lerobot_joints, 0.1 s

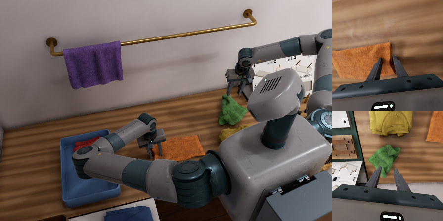R joints 104 49 -124 106 -95 62 -103, 615 -323 984, 14 -2 -99, 34 94 3, 46. L joints 63 39 -91 103 69 -71 55, 538 162 816, -3 -13 -99, 17 98 -14, 40. Torso joints 808. Base. Camera -296 489 2099, 62 -29 -73, -42 -91 0
{"right_j1.pos": 104.3, "right_j2.pos": 49.2, "right_j3.pos": -123.8, "right_j4.pos": 106.2, "right_j5.pos": -95.3, "right_j6.pos": 61.7, "right_j7.pos": -102.7, "right_grip.pos": 36, "left_j1.pos": 62.6, "left_j2.pos": 38.9, "left_j3.pos": -90.7, "left_j4.pos": 102.6, "left_j5.pos": 69.4, "left_j6.pos": -71.1, "left_j7.pos": 55.3, "left_grip.pos": 31, "t1.pos": 807.9, "forward.pos": 0.0, "left.pos": 0.0, "turn_left.pos": 0.0}

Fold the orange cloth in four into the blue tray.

{"right_j1.pos": 104.2, "right_j2.pos": 49.2, "right_j3.pos": -123.8, "right_j4.pos": 106.1, "right_j5.pos": -95.2, "right_j6.pos": 61.7, "right_j7.pos": -102.8, "right_grip.pos": 36, "left_j1.pos": 62.2, "left_j2.pos": 38.7, "left_j3.pos": -90.5, "left_j4.pos": 102.2, "left_j5.pos": 69.9, "left_j6.pos": -70.4, "left_j7.pos": 54.8, "left_grip.pos": 28, "t1.pos": 807.7, "forward.pos": 0.0, "left.pos": 0.0, "turn_left.pos": 0.0}
